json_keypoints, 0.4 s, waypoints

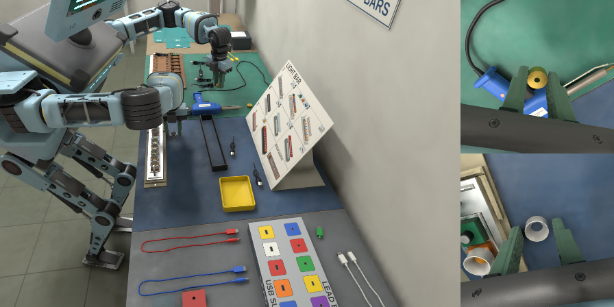R 395 46 19, 0 -1 -100, 96 27 0, 38. L 533 332 91, 0 0 -100, 82 -57 0, 23. Base. Camera 692 -895 770, -6 75 -66, 99 11 4
{"right": {"points": [395.6, 46.3, 139.4, 367.7, 37.8, 19.5, 423.1, 53.5, 19.3]}, "left": {"points": [533.4, 332.1, 211.0, 550.9, 319.9, 90.9, 515.5, 344.6, 91.0]}, "base": [0.0, 0.0, 0.000]}

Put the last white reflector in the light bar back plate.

{"right": {"points": [395.7, 46.2, 138.7, 374.6, 39.7, 18.8, 416.5, 51.6, 18.7]}, "left": {"points": [533.4, 332.2, 211.1, 548.3, 321.8, 91.1, 518.1, 342.8, 91.1]}}
